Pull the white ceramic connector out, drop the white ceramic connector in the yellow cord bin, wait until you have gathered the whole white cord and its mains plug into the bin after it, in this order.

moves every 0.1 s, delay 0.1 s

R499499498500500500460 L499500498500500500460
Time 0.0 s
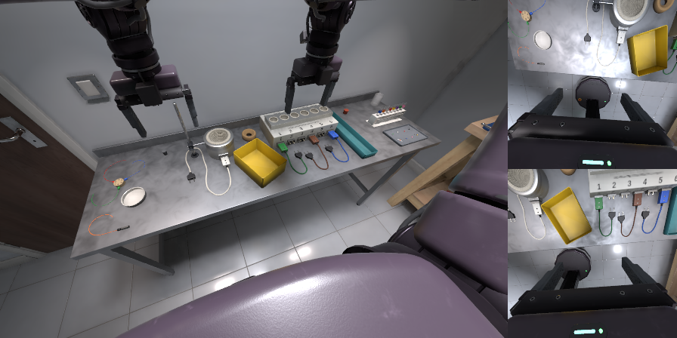C551 R541571368500600500594500533110e580498302 L452566336500600500594500533110e424497265

R499499498500500500460 L495503499501501500460
R500499498500500500460 L490507500503503500460e493499495
L480514502505505500500e485498490
R499499498 L472520504508508499460e474504488
R498499498500500500460 L466525506509510499460
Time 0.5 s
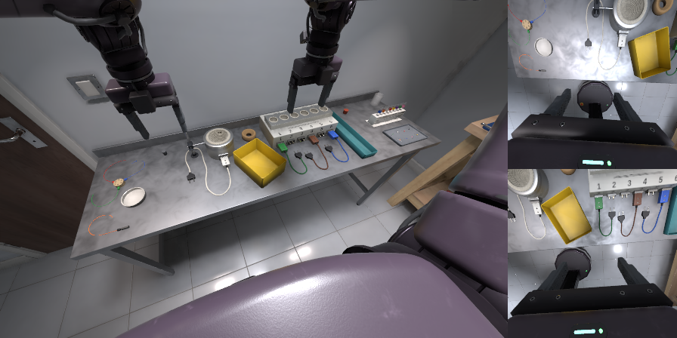C551 R541571368500600500594500533080e579498302 L444572338500600507597498525066e416497261

R498499498500500500474 L462528507510511499460
L462528508511511499460e460524490
L463528507511511499463
L464527506510511499500
L466525506509510500500e471526489
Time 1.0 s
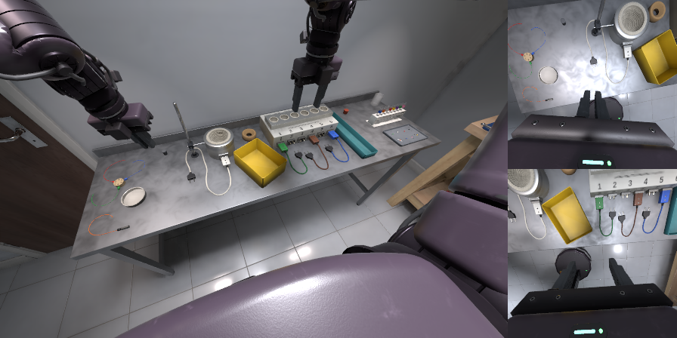C551 R541571368500600500594500533054e580498302 L424588343506597525600493503000e397508253

L472520505508508500500e475528492
R500500499 L480515503506506500500e483521494
L489508501504504500500
hold
L500499499
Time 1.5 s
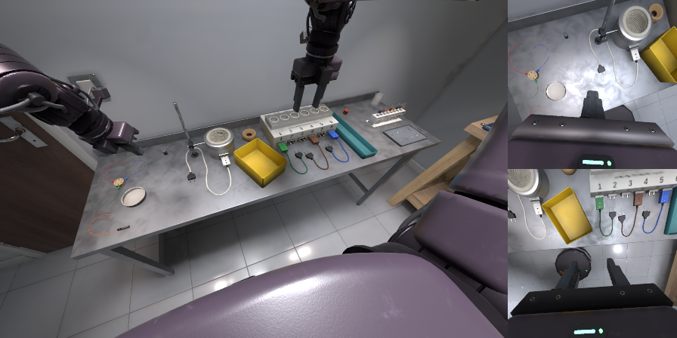C551 R541571368500600500594500533054e580498302 L415595345509594533599493492000e389517249

hold
hold
hold
hold
R500499497 L500499497
hold
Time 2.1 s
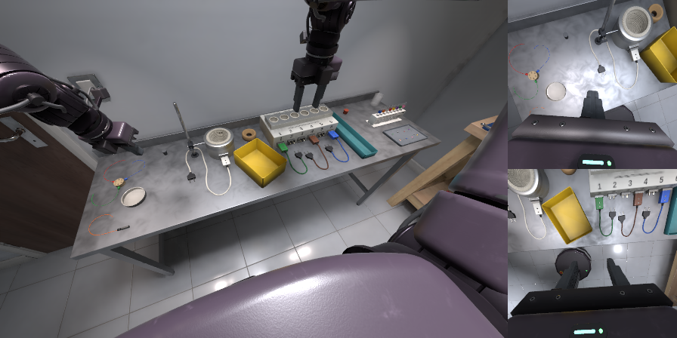C551 R541571367500600500594500533054e580498302 L415595345509594533600493493000e388517249

hold
L501499499
hold
hold
R501498499501499500500
R502497499501498501500
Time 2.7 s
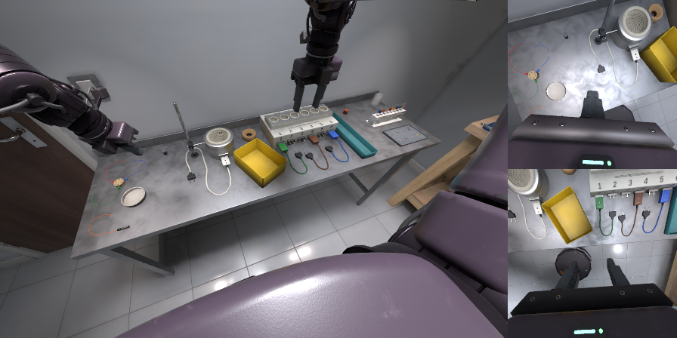C551 R542571367500600500594500534054e581498301 L415595345509594533600493493000e388517249

R504496500502496502500
R506495501503493503500
R508494502504491504500
R509492503505489504500e511499491
R509491503506487505500e513498488
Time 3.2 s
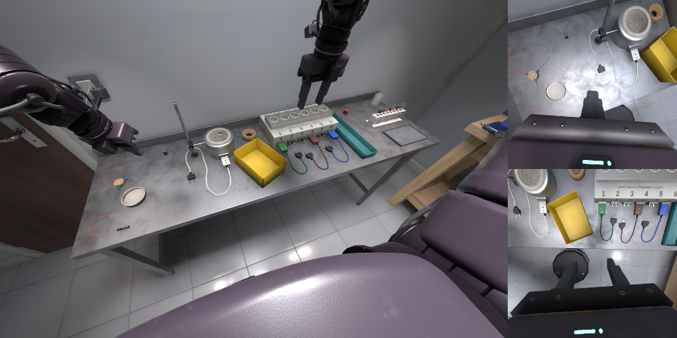C551 R545568369493600506588503547054e586498298 L415595345509594533600493493000e388517249

R510490503508486506500e518501487
R511490503509484507500e522505486
R511489503510484507500e523508485
R511489503511484508500e525510484
R512490502512486508500e527514483
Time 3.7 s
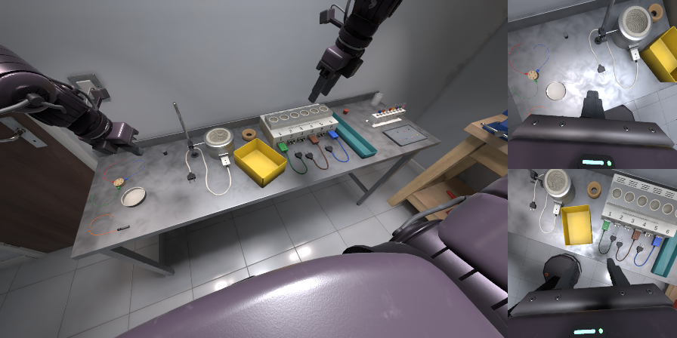C551 R550563371476595518570503571054e600501288 L415595345509594533600493493000e388517249

R514490503513488509500e529519483
R514491503513491510500e529524484
R515493504512495510500e528528486
R514497505511499511500e527534489
R511500506509502512500
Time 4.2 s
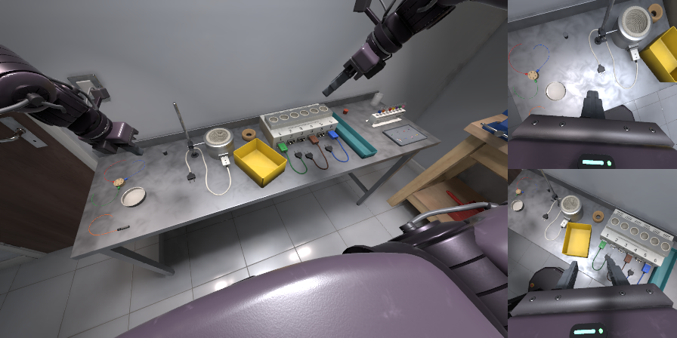C551 R558559374456583535560497580054e616516279 L415595345509594533600493493000e388517250

R506503506507503513500
R499506507506502514500
R490507507505501514500
R480506507504500513500
R469506507504499512500e498542520
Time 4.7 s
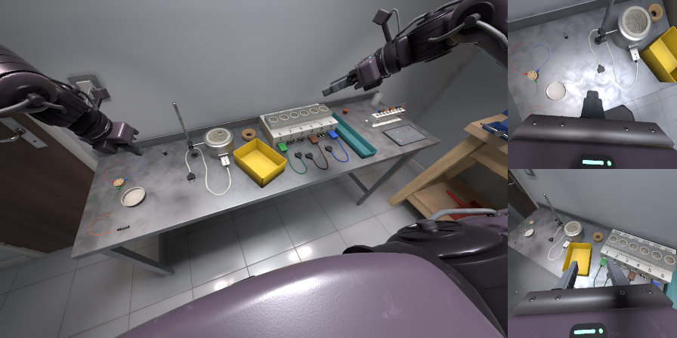C551 R555562380438564545561505579054e624542281 L414595345509594533600493493000e388517250

R460506506502498511500e493543525
R453509505499498511500e486541530
R447513505495498510500e479537534
R443522504490500508500e472534539
R440530502485502505500e467527540
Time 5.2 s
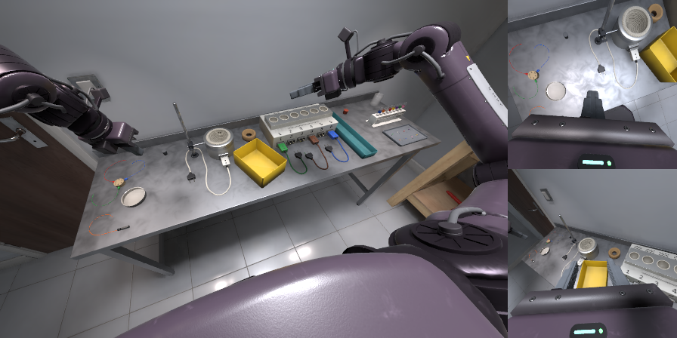C551 R529570384425554539557522579054e615562297 L414595345509594533600493493000e388517249

R438541497480503502500e463521539
R439546493478504498500e460514537
R443549488479505494500e459508534
R448547484481506491500e458503531
R454544482484506488500e457500528
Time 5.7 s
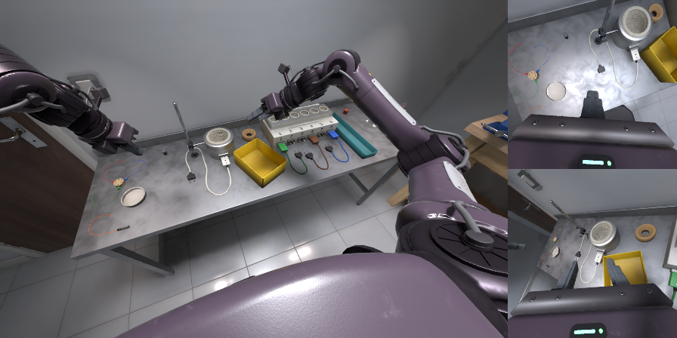C552 R497595380432570521566546560054e595569316 L415595344509594533600493493000e388517249

R460540482488506486500e457496525 L500499498
R466535482491506485500e459492521
R472530484494506485500e459490518
R478525487498506485500e463489514
R484522489500506486500e464487512
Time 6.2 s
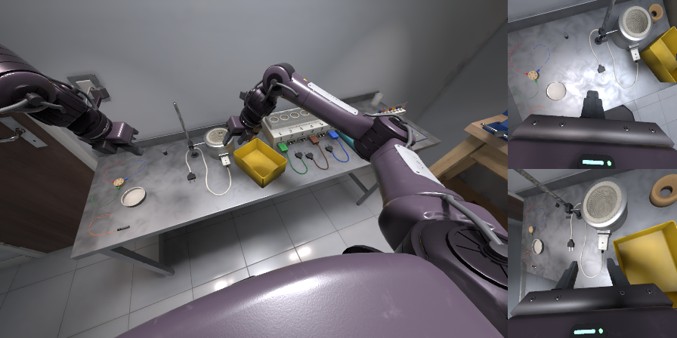C551 R479614372456588516583533545054e574565327 L415595344509594533600493493000e389517249

R489517492502506487500e468487509
R493513495504506488500e469488507
R495509498505505489500e472488505
R497507500505504490500e473488504
R499504500505504492500e479491502
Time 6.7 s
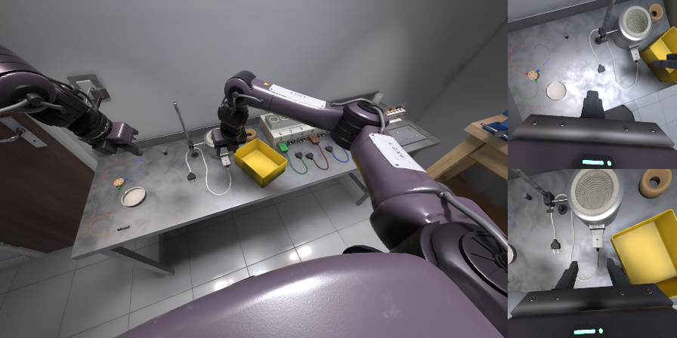C551 R475621370479594525592510538054e559558330 L415594344509594533600493493000e389517249

R500502501505503494500e483492501
R500501501504502495500
R501501501503502496500
hold
hold
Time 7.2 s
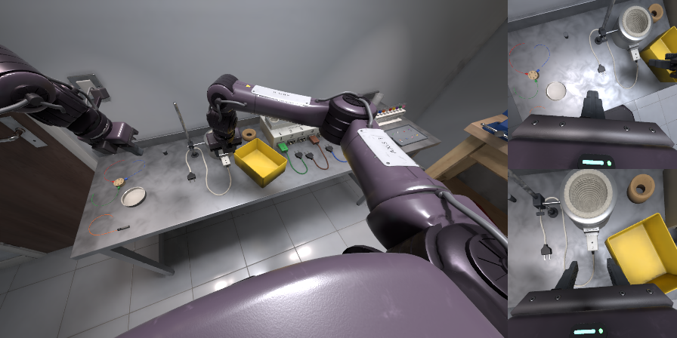C551 R474622371488594532594500534054e554555331 L415595344509594533599493493000e389517249

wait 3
R502499499
hold
R502499499
hold
hold
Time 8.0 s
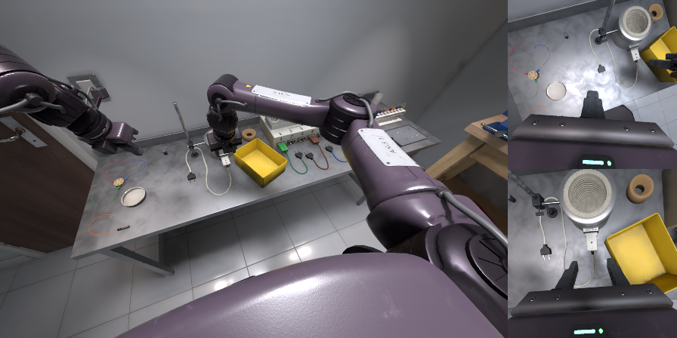C551 R475622371488594532594500534054e554555331 L415595344509594533600493493000e389517249

R499507502500500500491e494496500
R498516505e493497500
R496522507e489504499
R495525508501501500500e489509499
R496527508
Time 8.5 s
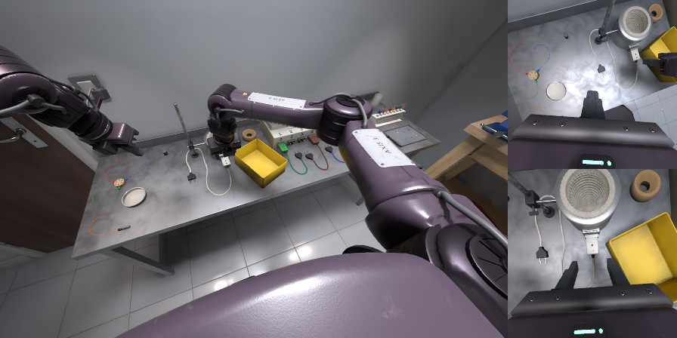C551 R473632374489594532594500533045e551557330 L415595344509594533600493493000e389517249

R496526508
R496523508
R498523507
R499521507
R501519507
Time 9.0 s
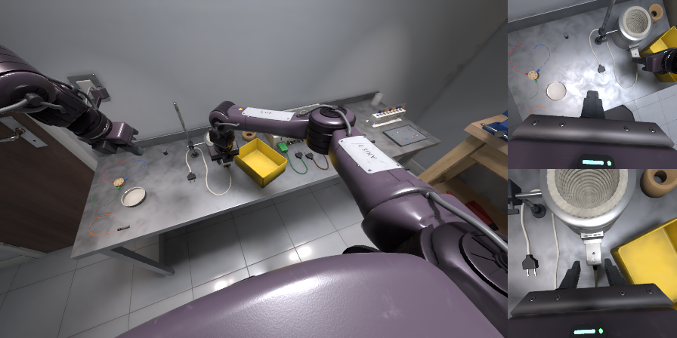C551 R471645379489594533594500533045e546563329 L415595344509594533600493493000e389517249

R501517506
R502515505
R502508502
hold
hold
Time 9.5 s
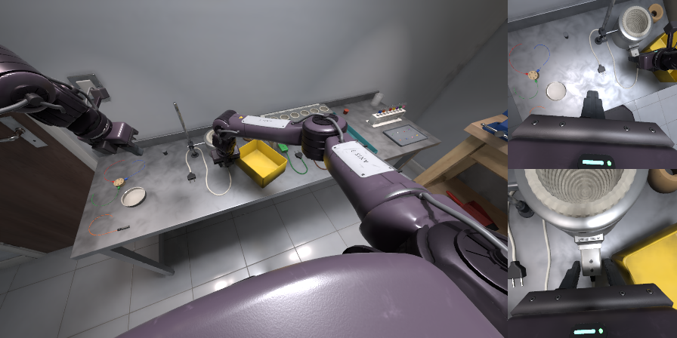C551 R471652382489594533594500533045e544566328 L415595344509594533600493493000e389517249

R501499499500500500460
R501499499500500500460
R501499499500500500460
R501499499500500500460
hold
hold
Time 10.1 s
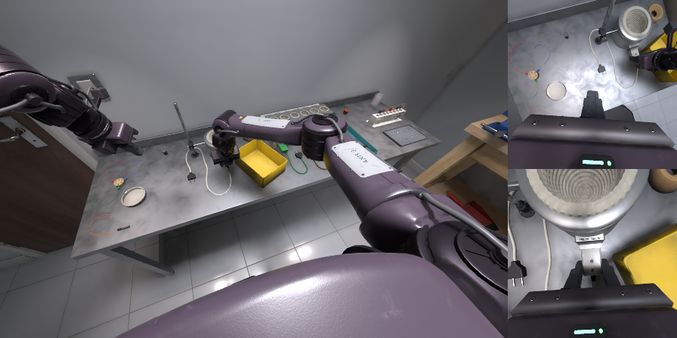C551 R471652382489594533594500533034e544566328 L415595344509594533599493493000e389517249

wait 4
R503499494
R506498488
R508498482
R509497477
R510494475498499499500
R508488481
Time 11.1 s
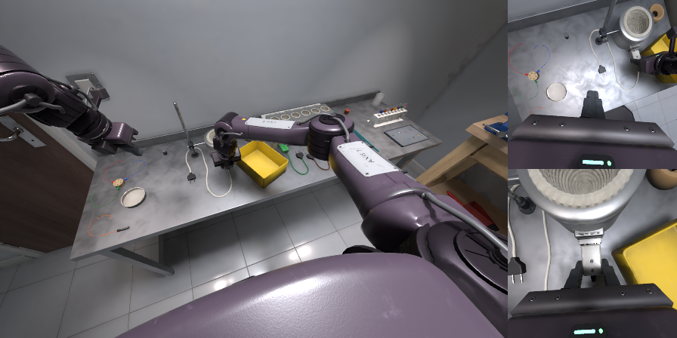C552 R473651375489594533594500533034e550566328 L415595343509594533599493493000e389517247

R505479489
R503469493 L499502503
R502460495
R502456495e504479503
R502463495e499478502
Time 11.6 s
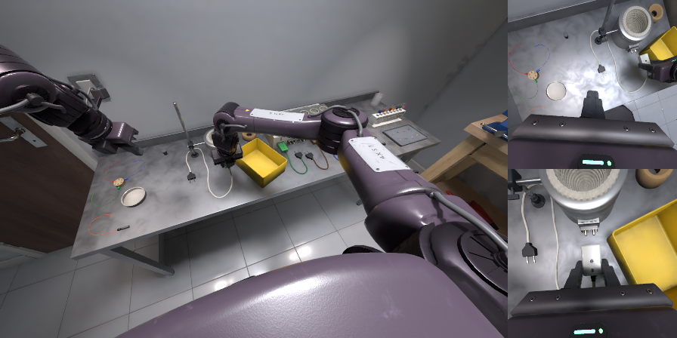C552 R475636371489594532594500534034e554558330 L415595344509594533599493493000e389517249

R502474497e499480502
R501487498e497487501
hold
R501499500
hold
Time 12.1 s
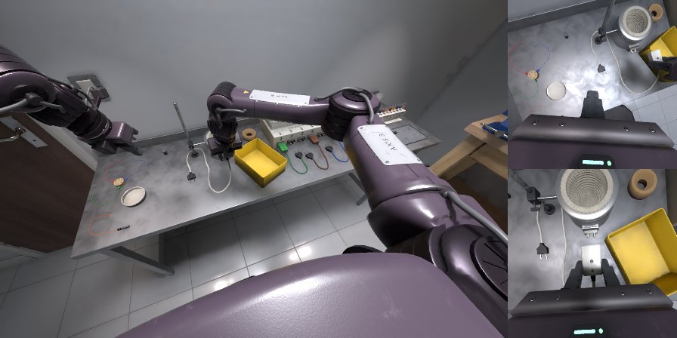C551 R475626370489594532594500534034e554552331 L415594344509594533600493493000e389517249

hold
hold
R508499502500497501500
R517500506500494501500
R528500512500491500500
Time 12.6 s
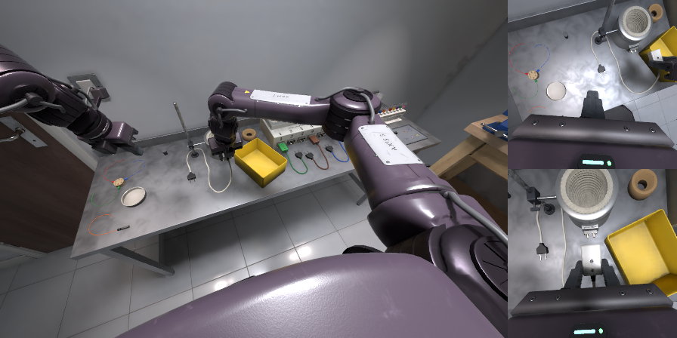C551 R477626371488594532593500537034e559553331 L415595344509594533599493493000e389517249

R537500516500488500500
R543500518500485501500
R544500519500485501500 L501499499
R540504518500485500500e529499492
R532510515500486500500e519499494
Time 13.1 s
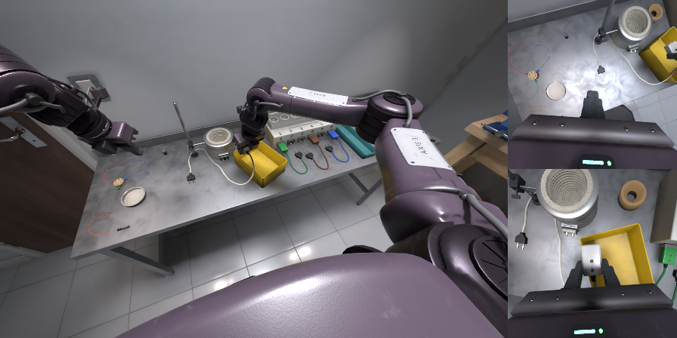C551 R497627381479594528581501558034e578553327 L415594344509594533600493493000e388517249

R520522511501492500500
R509532508
R502536505
R498534503
R498528501
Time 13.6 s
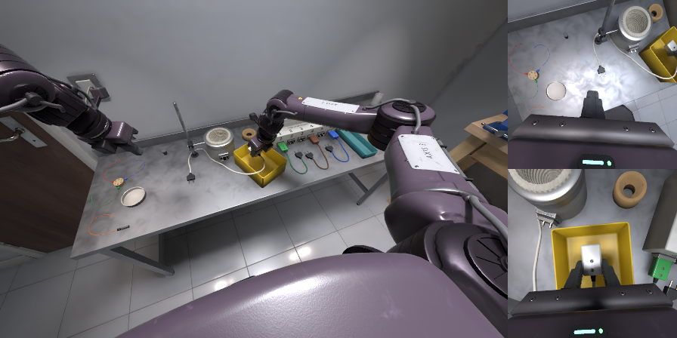C552 R505642386477594526575500566034e579559326 L415594344509594533600493493000e389517249

R499521500
R500517499
R500515499
R500509499
R500502499500500500500
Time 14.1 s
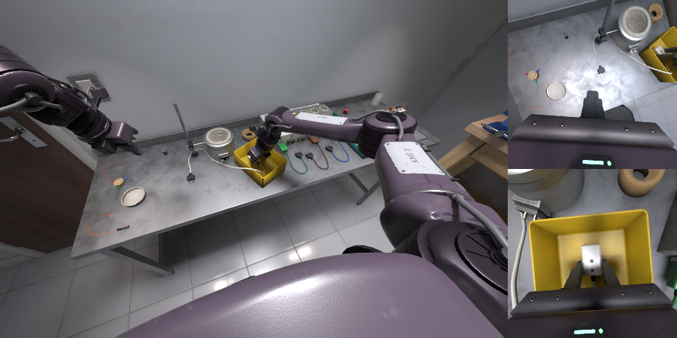C551 R504654387477594526575500566034e577564326 L415594344509594533600493493000e388517249

hold
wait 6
R500499499500500500516
hold
hold
hold
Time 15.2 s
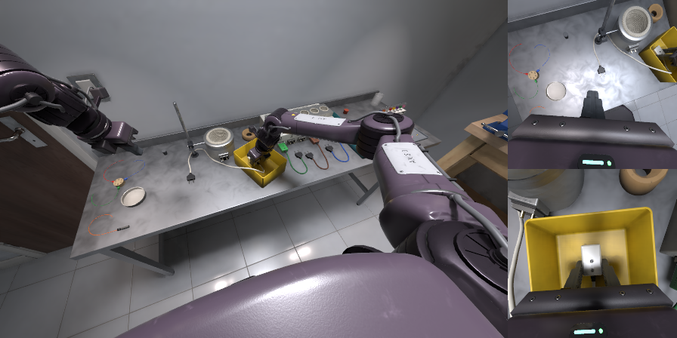C551 R504654387477594526575500566034e576564326 L415594344509594533600493493000e389517249

hold
hold
hold
hold
R501495498
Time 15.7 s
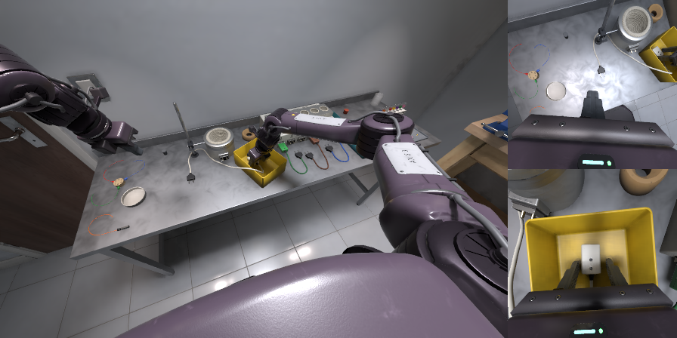C551 R504654387477594526575500566050e577564326 L415594344509594533600493493000e389517249

R502488496
R504478494e507488499
R506468492
R507460491
R507457489
